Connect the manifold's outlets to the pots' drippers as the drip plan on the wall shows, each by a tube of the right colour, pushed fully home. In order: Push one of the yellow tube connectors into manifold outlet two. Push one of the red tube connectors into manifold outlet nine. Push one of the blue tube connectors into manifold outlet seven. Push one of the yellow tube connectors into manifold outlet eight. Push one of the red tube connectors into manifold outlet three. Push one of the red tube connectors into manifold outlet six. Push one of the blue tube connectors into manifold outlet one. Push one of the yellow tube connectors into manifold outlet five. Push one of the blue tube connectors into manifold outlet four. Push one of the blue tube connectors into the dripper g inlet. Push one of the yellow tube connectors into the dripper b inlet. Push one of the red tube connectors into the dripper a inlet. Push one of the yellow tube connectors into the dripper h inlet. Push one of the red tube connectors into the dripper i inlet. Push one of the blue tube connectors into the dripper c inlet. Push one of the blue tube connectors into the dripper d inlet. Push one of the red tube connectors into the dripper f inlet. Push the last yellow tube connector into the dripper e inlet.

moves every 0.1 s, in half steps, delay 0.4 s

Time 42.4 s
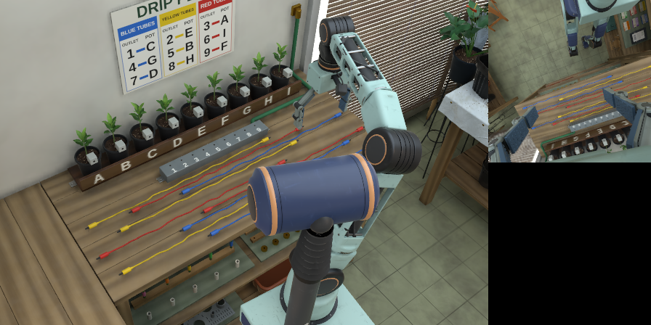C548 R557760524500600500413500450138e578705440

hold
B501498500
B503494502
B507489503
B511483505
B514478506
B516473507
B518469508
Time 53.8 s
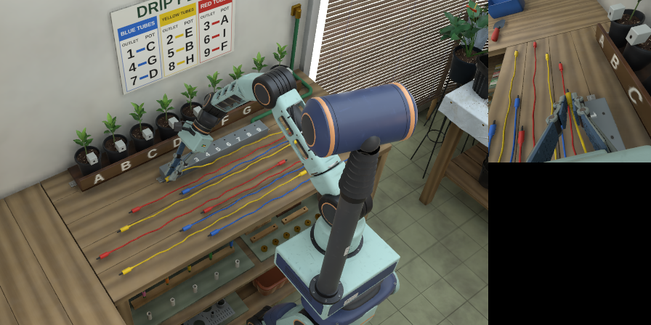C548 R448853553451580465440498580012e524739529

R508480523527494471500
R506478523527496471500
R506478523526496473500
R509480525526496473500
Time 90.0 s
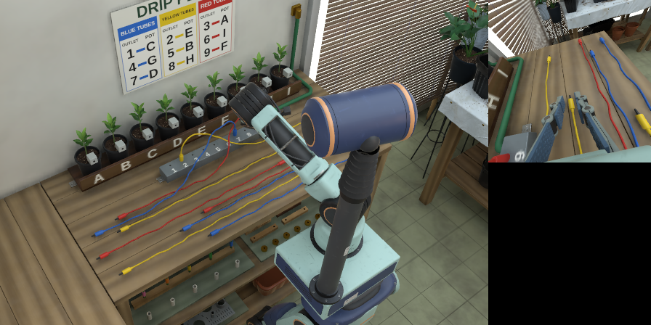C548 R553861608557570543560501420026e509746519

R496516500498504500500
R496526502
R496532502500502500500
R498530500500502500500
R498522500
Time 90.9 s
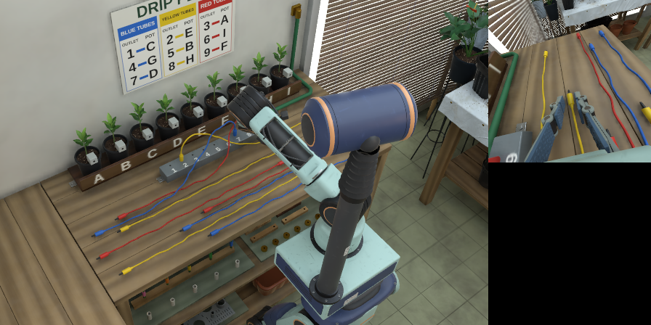C548 R552868608558571541558500418026e508752522

R500504500498500500500
hold
R502504498
hold
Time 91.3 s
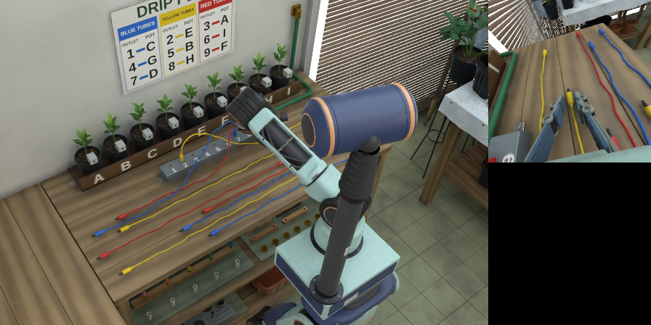C548 R552869608558570541558500418024e507753522

hold
hold
R502496498e498498496
R502486500498500502500
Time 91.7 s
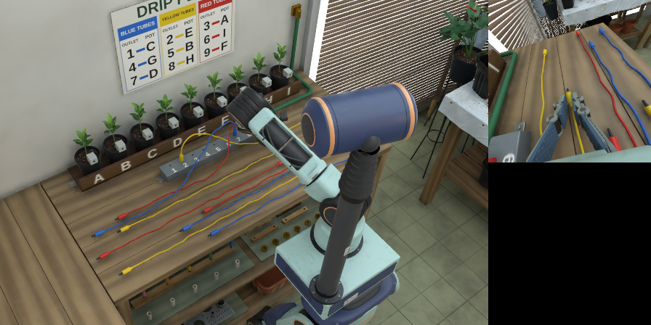C548 R552869608558571541558500418012e508753522

R498466500499504508500
R498450498498508516500
R496442496494510525500
R494440497493514531500
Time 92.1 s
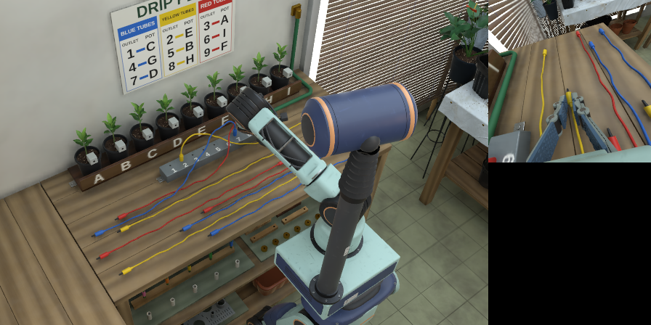C548 R552869608558571540558499418012e507753522

R494438497491514535500
R494436497492514537500
R492438497492514537500
R484442500492516537500
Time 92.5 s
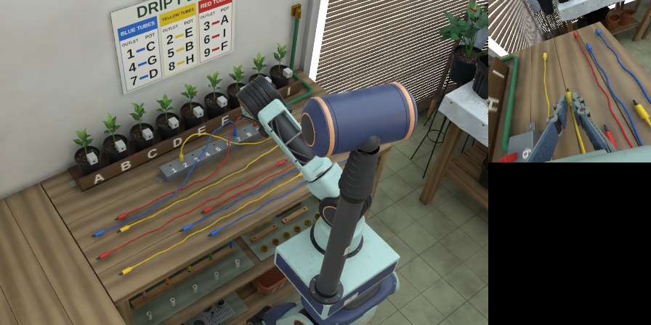C548 R551857608549579536553505415012e521736523

R470452503491516535500
R456466506491514535500
R445472509492514537500
R439476512492514537500
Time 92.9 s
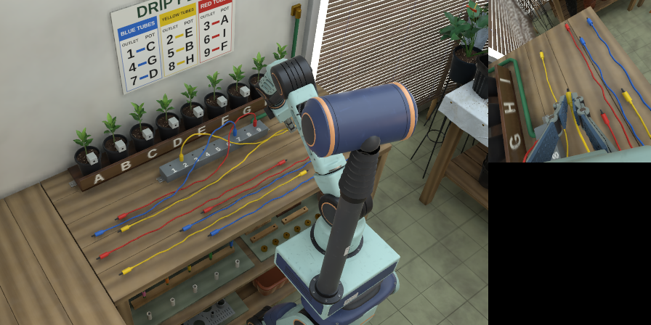C548 R549844607530592527540513409012e542721523

R437476512492514537500
R437480510492514537500
R441482510494514537500
R443486512494514539500
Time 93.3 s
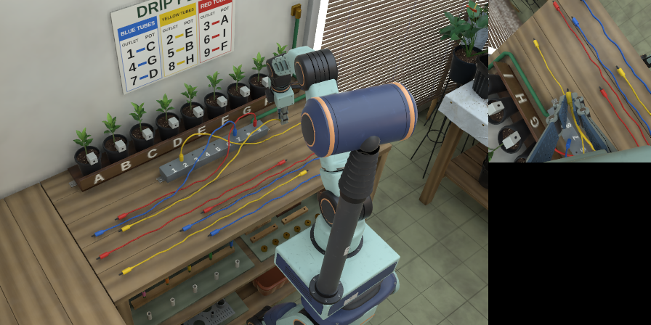C548 R541837608510597520528516405012e550719524

R453498513494514537500
R465514513492514537500
R473530513492514539500
R481536512494514537500e548530535
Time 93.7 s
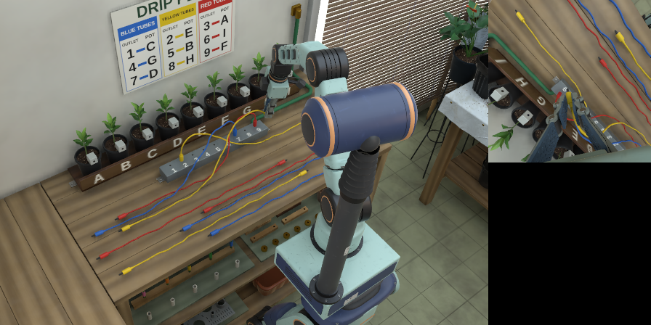C548 R525832610483597514511516402012e559720528

R483540510494516537500
R481540510494516537500
R483540512494514537500
R485538512493512535500
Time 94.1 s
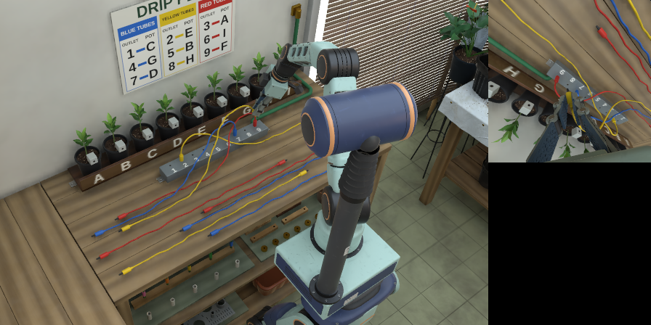C548 R519834613461591512499512401012e565723533

R489538511495510527500
R493536507496508519500
R496532502
R498526500
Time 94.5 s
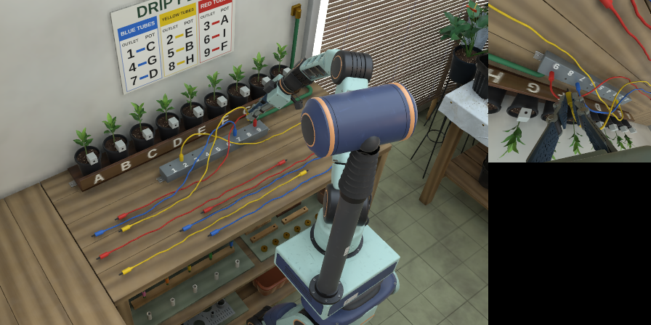C548 R514843616437577513484504401012e580735543

R500516498
R500510498
hold
hold
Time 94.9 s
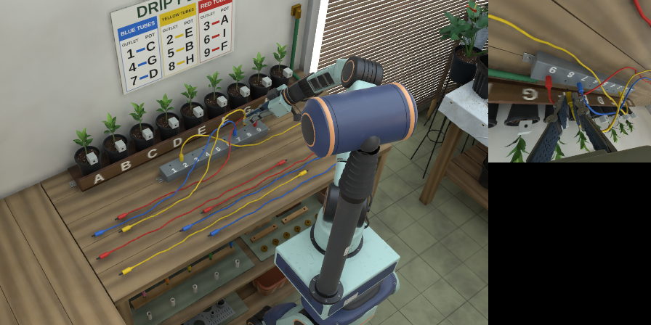C548 R513850617430570515480500402012e586742547

hold
hold
hold
hold
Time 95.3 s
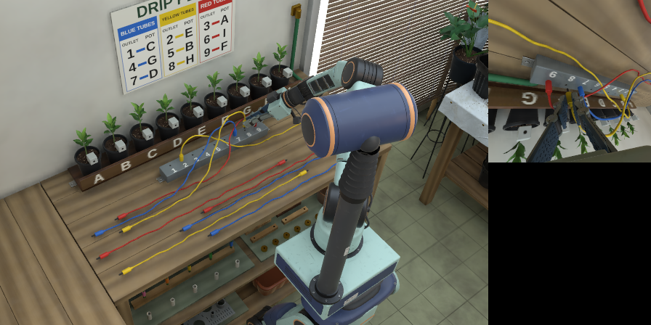C548 R513852617430570515480500402012e586742548

hold
hold
R500504502498500500500
R502508502
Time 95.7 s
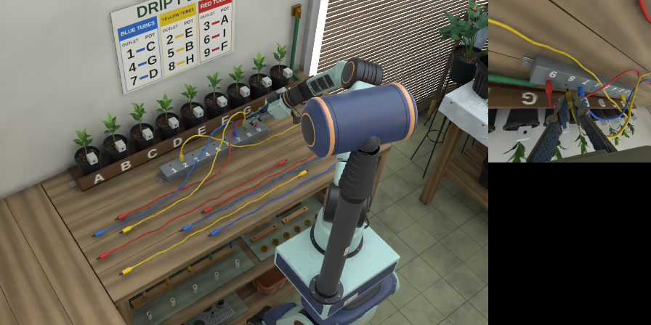C548 R513852617430570515480500402012e586742548

R502514502496500500500
R502518502
R500520502
R500522500
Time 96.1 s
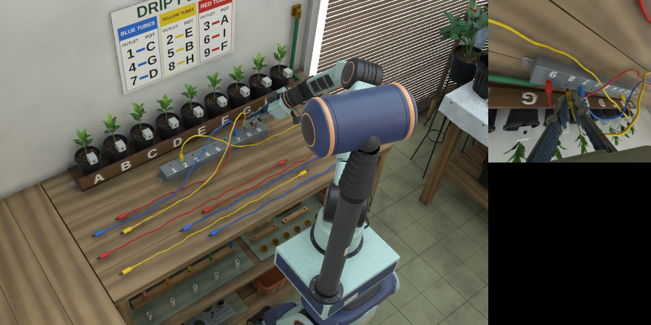C548 R513852617430570514480499402012e586743548

R500524500
R500526500
R502526500
hold
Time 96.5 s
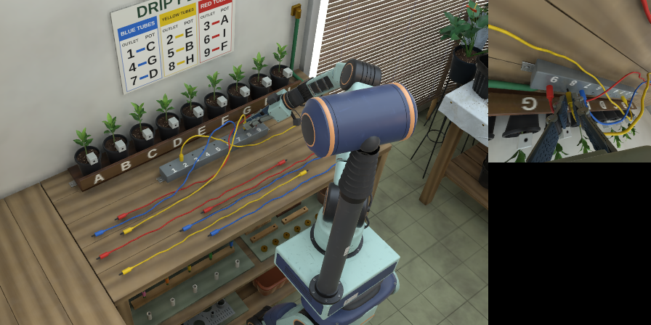C548 R513855618429570513480498402012e586746550

R504518498
hold
R504516498
R504512498
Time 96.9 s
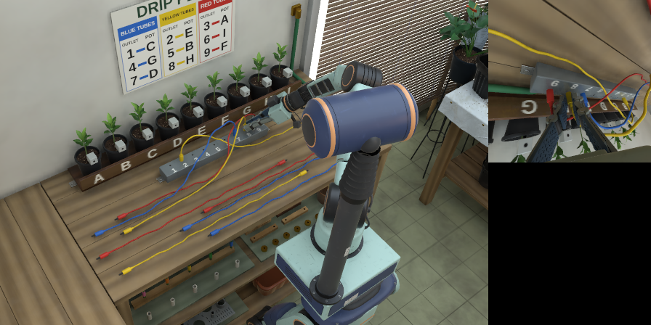C548 R513858618429569513480498402012e587748551

R502506500
R500502500
R500498500
R500496500
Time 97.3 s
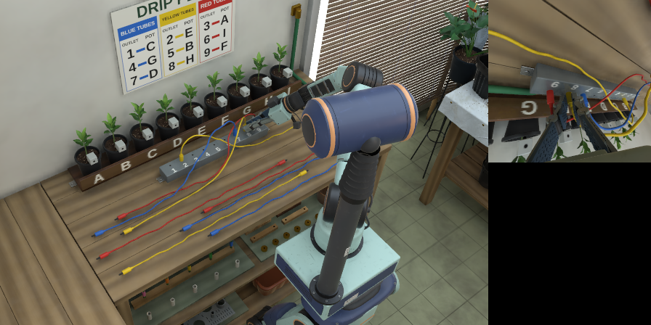C548 R513858618428568514480498402012e587748551

hold
hold
R500496500500500500513
hold
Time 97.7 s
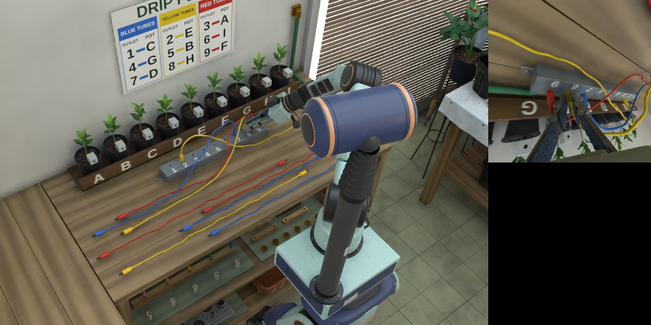C548 R513858618430570513480498402012e586747550

hold
hold
R504498500
R510494497
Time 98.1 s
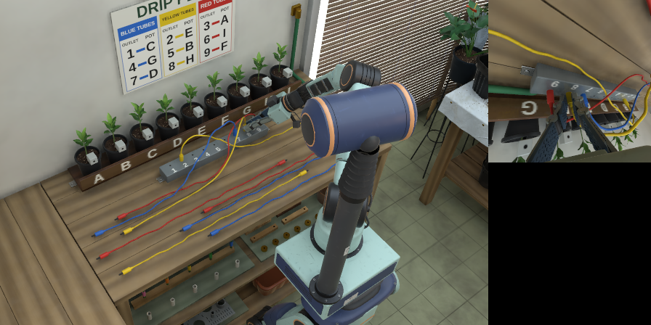C548 R513857618430570513479498402014e586747550

R518484496500500498500
R526474495501496492500
R532468495504492483500
R529466493506488475500
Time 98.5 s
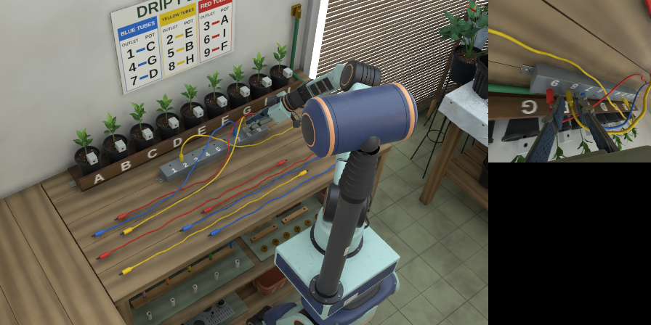C548 R514857617430570513479498402026e586746550

R525468491507488469500
R525474489507486467500
R524482482507486467500
R523492472507486465500
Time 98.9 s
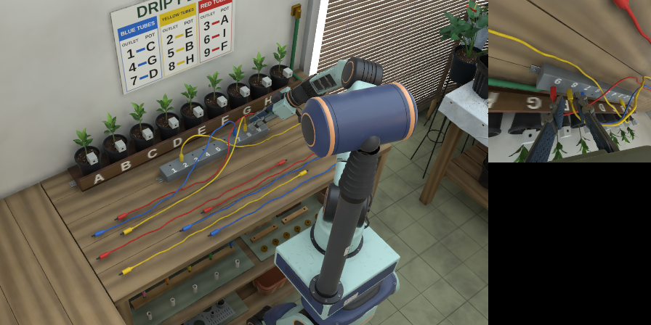C548 R520851616436575512483502401026e583737545

R519500464509486465500
R518504462509486465500
R520506460507486465500
R520506458507486465500
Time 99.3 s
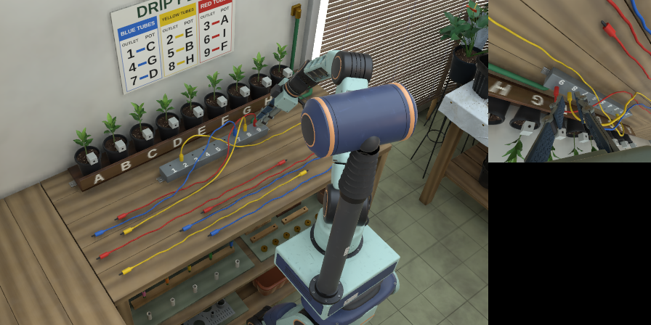C548 R525846613454588511494510401026e572728538

R518506460507486465500
R518508458507486465500
R518508460509486465500
R518506458509486465500
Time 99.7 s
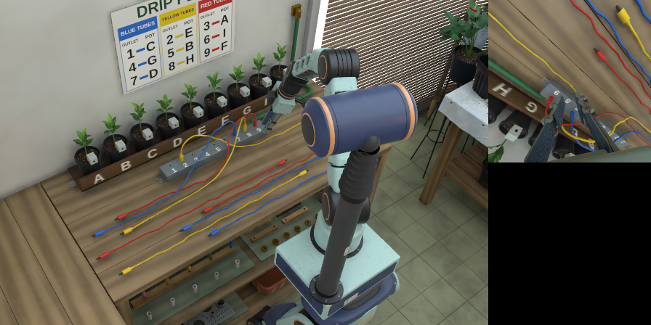C548 R529847606473596513506515401026e563722532

R518506458507486465500
R518506458507486465500e425500453
R518506462509486465500
R518506460509486465500
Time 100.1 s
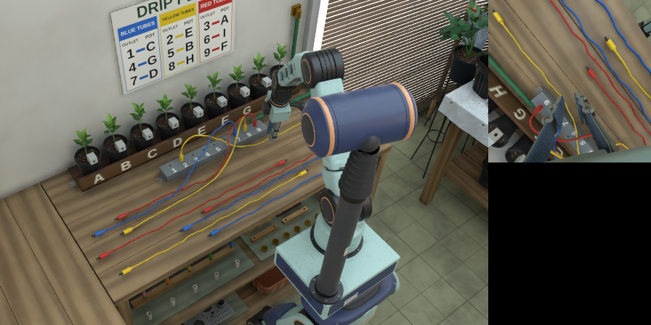C548 R534848596499598518522518404026e548718521

R517510466509486465500
R514516475507486465500
R509520485507486465500
R503524494509486465500
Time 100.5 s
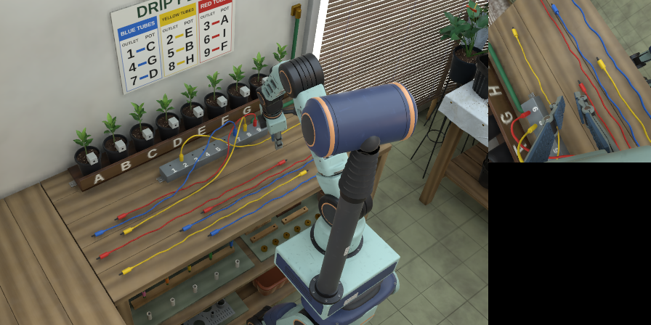C548 R538849587521595525537516408026e533718511

R502528498509486465500
R500528500509486467500
R500526502507488473500
R500522502506492479500
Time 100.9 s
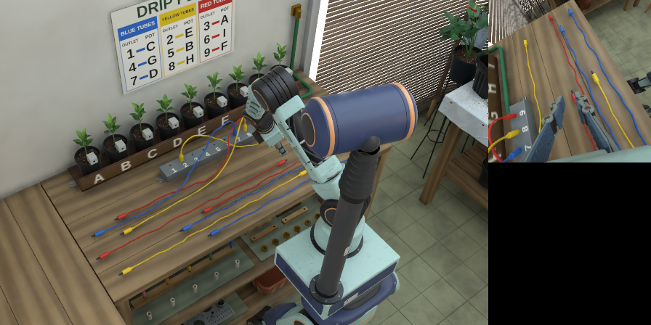C548 R540853582541585533549510414026e515727503

R502518500503496488500
R500512500
R500506500
hold
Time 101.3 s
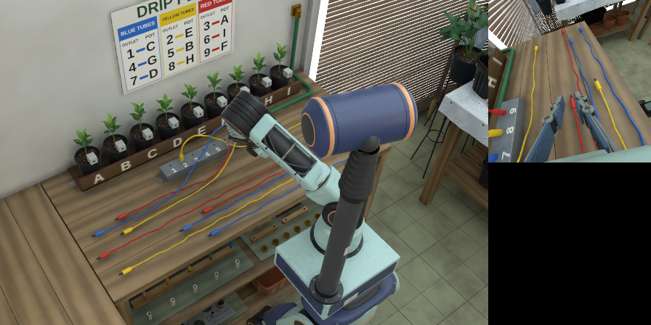C548 R541858583555573542559502419026e501740498

hold
hold
R498508500
R496518498498502500500
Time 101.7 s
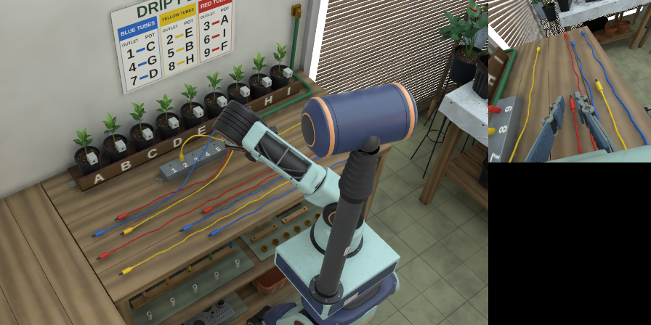C548 R541860583557570543560501420026e499743497

R496528498498504500500
R496534500
R498532500
R500522500
R500512500
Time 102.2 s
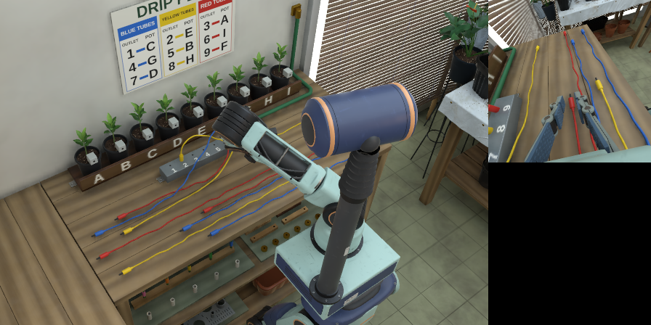C548 R540863582557571542559500419026e499745499

hold
hold
R498506500498500500490
R498506500498500500490
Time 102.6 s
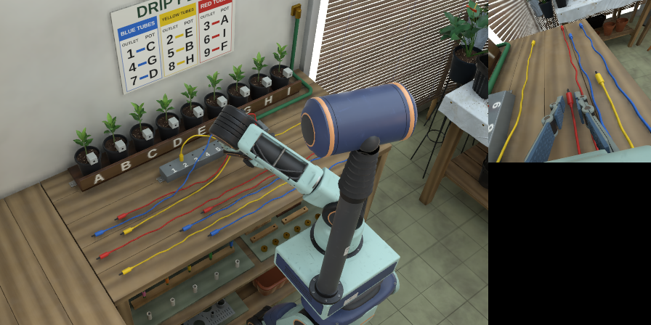C548 R540868582558570541558500419026e497749500

R498506500500500502490
R502504498500500500480
R502504496498500500500
hold
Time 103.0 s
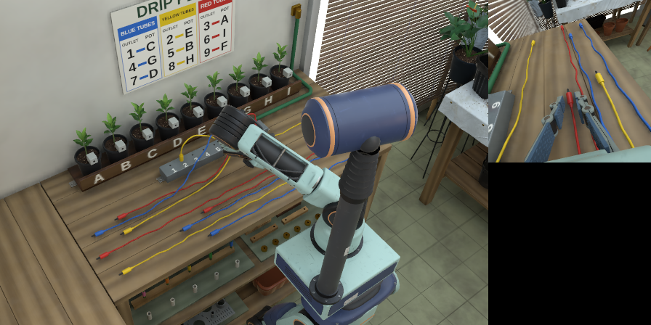C548 R540869583558570541558500418020e497749501

hold
hold
hold
hold
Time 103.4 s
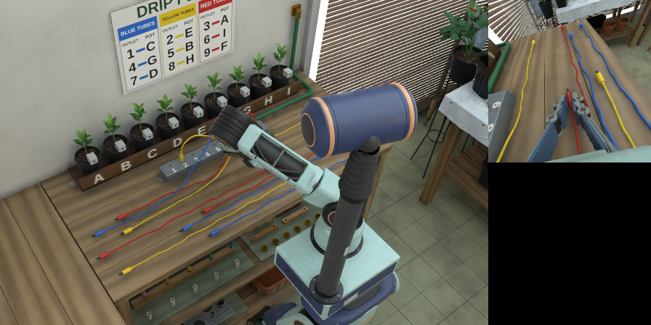C548 R540869583558571541558500418013e497749501

R500496498
R498486496
R489466493
R474452482
R455452468
R440458458500500502500e507466453
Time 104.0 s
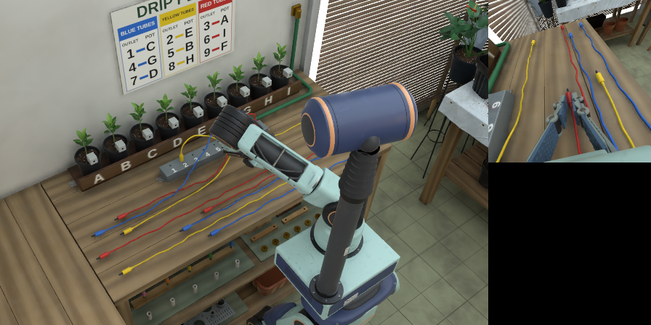C548 R540869582558571541558500418012e497749501

R440458458497502508500e521454464
R454450464492504517500e547434487
R470440479484504526500e577414508
R479434492481504530500
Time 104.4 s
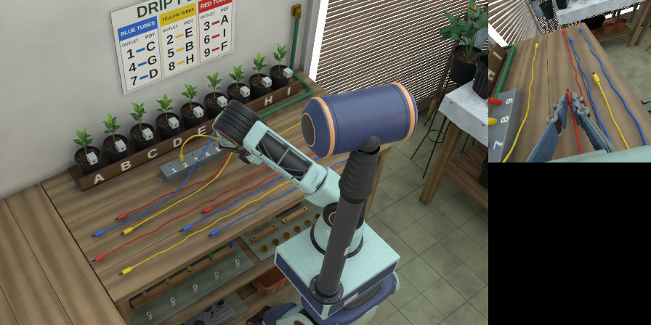C548 R534860579557571541558500419012e500741496

R472440501479506534500
R458454506481506534500
R439470512481506532500
R427480517481506534500
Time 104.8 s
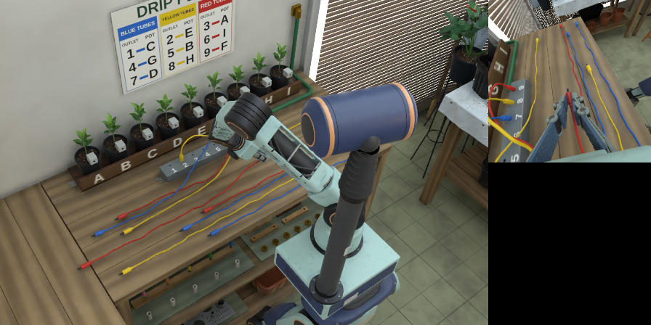C548 R523847571547581535556503417012e515723492

R422484520481504534500
R421484518481504536500
R419484518481504536500
R421484518481504536500
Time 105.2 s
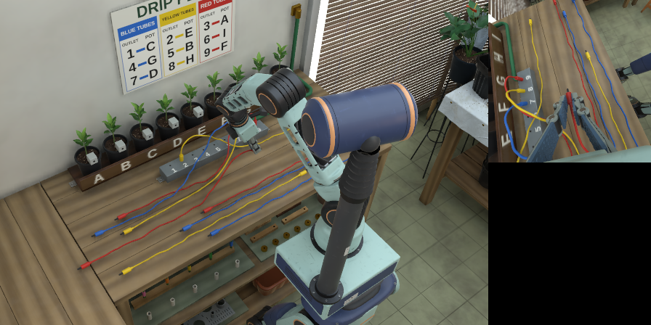C548 R514839572529593522553504415012e526716498

R419484518481506536500
R422486520481506536500
R426490519481504536500
R433498517481504536500
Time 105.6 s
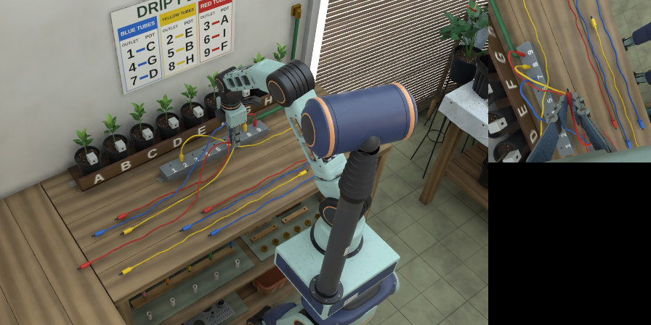C548 R497835576505600508549505413012e532717507

R447514515481506536500
R461530516481506536500e520538560
R472542517481506536500
R477548516481506534500
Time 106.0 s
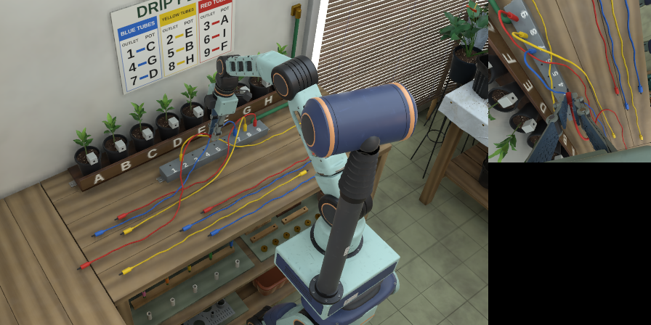C548 R478831580476597493544504410012e536722520

R481550516481506534500
R481548514483504534500
R485546510487504527500
R491542507492504517500
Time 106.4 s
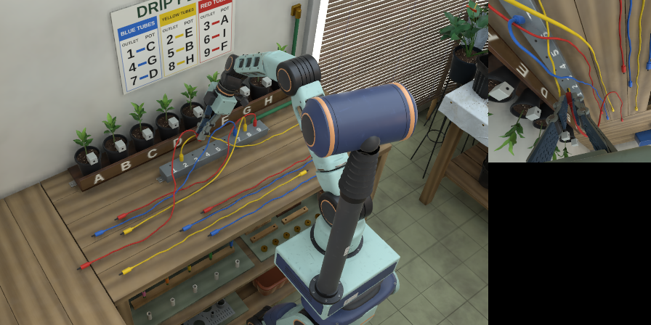C548 R470837583452586482539502408012e541731534

R496536502
R500526500
R502516500
R502510500
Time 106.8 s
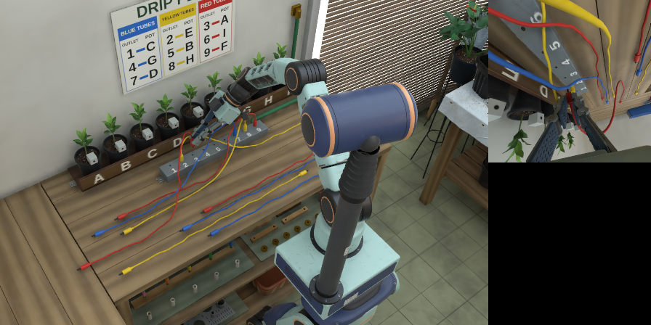C548 R466847586434571474537500407012e547744545

hold
hold
hold
hold
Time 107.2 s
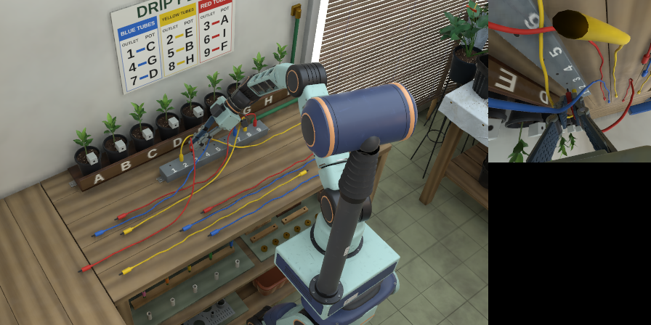C548 R466851586433570474536500407012e547746547

hold
hold
R500502500498500500500
R502504500496500500500
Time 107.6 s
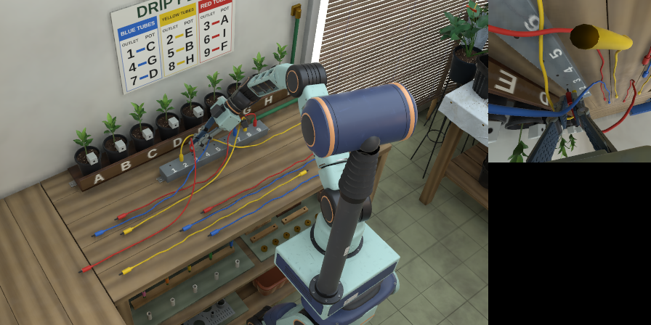C548 R466852586433570474536500407012e547746547

R502512500496500498500
R502518500
R502522498
R502522500
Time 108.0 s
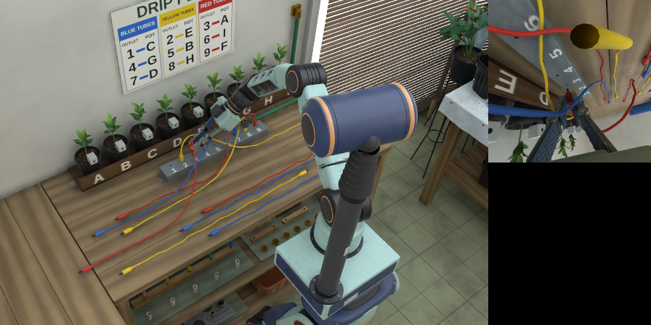C548 R466852586433569474536499407012e547747547

R502524500
R502528500
R502524500
R502524502
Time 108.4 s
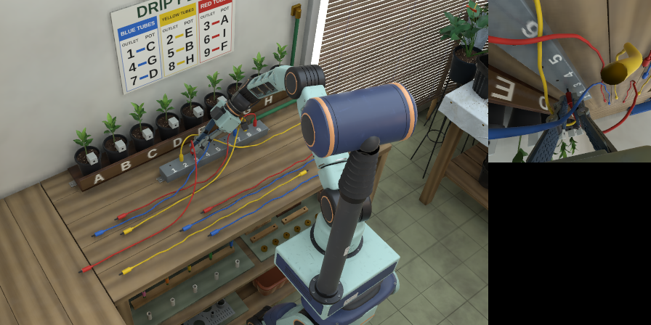C548 R466855586433569473536498407012e547749548

R504518502
R504516502
R504514502
R502508502
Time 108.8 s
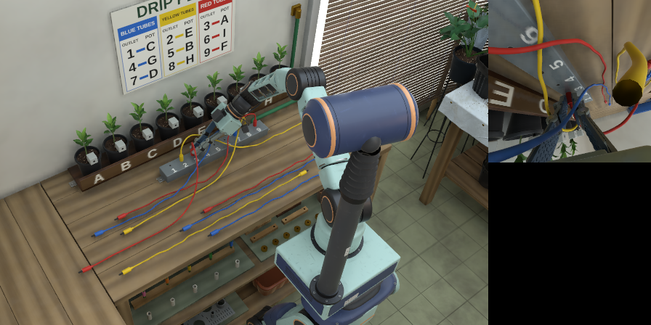C548 R466858586432568473536498407012e547751550

R502502500
R500498500
R500496500
hold
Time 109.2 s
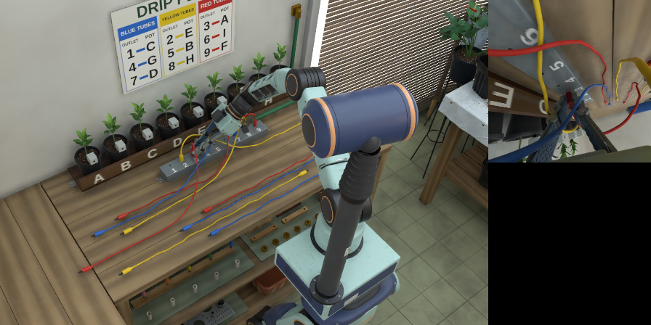C548 R466858586432568472536498407012e548751550

R500496500
hold
R500496500500500500513
hold
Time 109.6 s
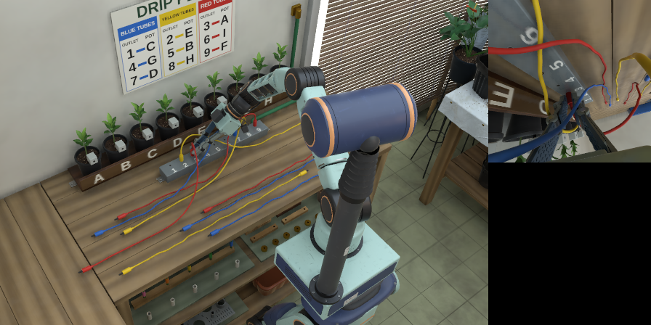C548 R466858586433570473536498407012e547750549

hold
hold
hold
R506496501
R515488505498502500500
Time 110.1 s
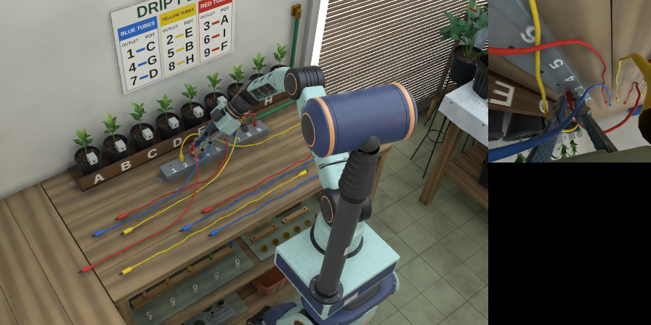C548 R466857586434570473536498407026e547750549

R527472511498506496500
R536456515497512492500e506456477
R533442511497520488500
R523432506494526484500
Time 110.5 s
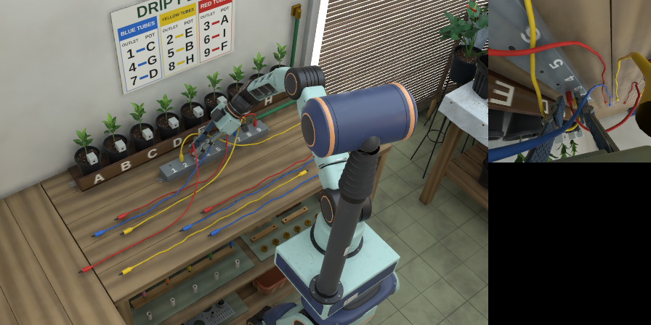C548 R467857586434570473536498407026e547750549

R505428493492530481500
R490430483492532481500
R487438469494532480500
R498454458494530480500
